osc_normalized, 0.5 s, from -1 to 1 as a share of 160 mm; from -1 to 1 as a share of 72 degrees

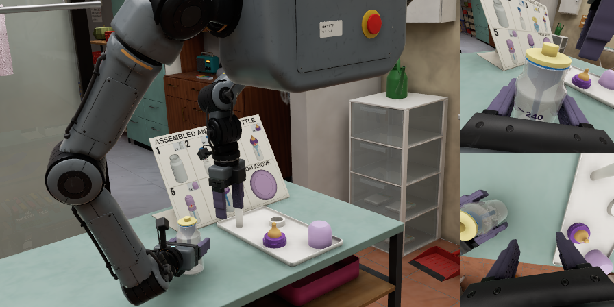R 339 -32 139, 0 0 -100, 33 -95 1, 64. L 365 71 67, 57 -81 -14, -82 -58 0, 65. Base. Camera -696 661 654, 79 -54 -28, -58 -81 -6

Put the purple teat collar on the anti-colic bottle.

[-0.079, -0.637, -0.234, 0.000, 0.000, 0.435, -0.79, 0.000, 0.000, 0.000, 0.000, 0.000, 0.000, -0.18, 0.000, 0.000, 0.000]
